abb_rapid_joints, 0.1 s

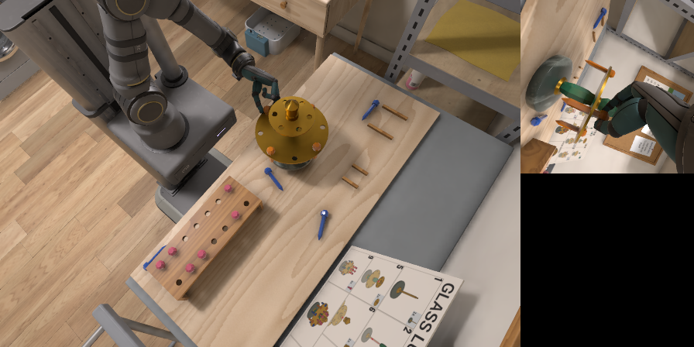R joints -77 11 4 140 -84 84 81, 301 197 143, 63 -71 -32, 78 61 16, 8, tips 12 26 104, 13 54 105, 6 38 52. Torso joints 524. Base. Camera 619 -126 804, -30 24 -92, 77 64 -8
MoveAbsJ [-76.6,11.3,4.1,140.1,-84.0,83.7,80.6], vmax, fine, tool0;
g_MoveTo 8.1;
Set_thumb [12.2,25.6,104.3];
Set_index [12.6,54.4,105.0];
Set_middle [5.8,38.3,52.5];
Set_torso [524.1];
Set_base [0.0,0.0,0.0];

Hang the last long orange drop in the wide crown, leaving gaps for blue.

MoveAbsJ [-76.5,13.0,4.1,139.9,-84.3,83.5,82.2], vmax, fine, tool0;
g_MoveTo 0.0;
Set_thumb [12.7,35.6,101.4];
Set_index [14.5,45.2,102.7];
Set_middle [5.8,38.3,52.4];
Set_base [0.1,0.0,0.0];
